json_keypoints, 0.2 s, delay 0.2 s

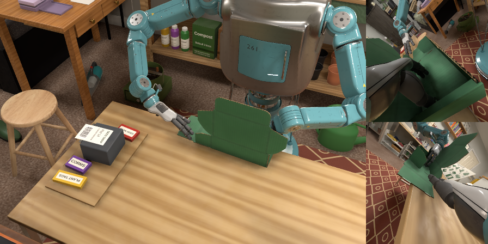R 479 -242 698, 8 25 -97, 30 92 26, 29, tips 56 104 74, 27 144 97, 4 153 102. L 469 73 733, 1 -1 -100, -2 100 -1, 76, tips 15 -1 124, 21 -92 125, 4 -92 125. Base. Camera 1398 247 1728, -66 -32 -68, -42 91 -2
{"right": {"points": [469.7, -271.4, 814.0, 472.1, -264.4, 691.7, 486.8, -218.9, 704.6], "thumb": [55.7, 103.9, 74.2], "index": [27.1, 143.7, 96.6], "middle": [4.0, 153.2, 101.8]}, "left": {"points": [467.9, 74.9, 852.9, 468.4, 121.0, 732.3, 469.9, 25.4, 733.6], "thumb": [15.0, -1.0, 124.3], "index": [21.5, -91.6, 125.3], "middle": [3.9, -91.7, 125.4]}, "base": [0.0, 0.0, 0.000]}

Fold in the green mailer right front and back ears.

{"right": {"points": [472.7, -232.1, 806.3, 476.0, -221.5, 684.3, 489.6, -175.8, 698.8], "thumb": [55.7, 104.0, 74.2], "index": [27.2, 143.6, 96.6], "middle": [4.1, 153.7, 101.6]}, "left": {"points": [469.1, 75.4, 840.8, 468.5, 114.9, 720.3, 470.0, 33.4, 721.2], "thumb": [13.1, -8.4, 125.2], "index": [21.7, -92.0, 125.4], "middle": [2.3, -95.2, 126.5]}, "base": [0.0, -0.2, 0.000]}
